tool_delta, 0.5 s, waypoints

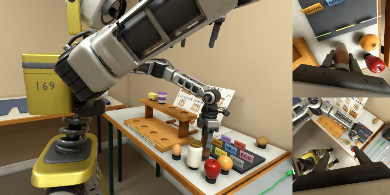R 157 -36 588, 3 87 50, 100 0 -6, 76. L 275 376 733, 0 100 0, 4 0 -100, 43. Base. Camera 462, 1 24 97, 100 -3 0

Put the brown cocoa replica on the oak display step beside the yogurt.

R500499500 L467409342500500500495 B500500500
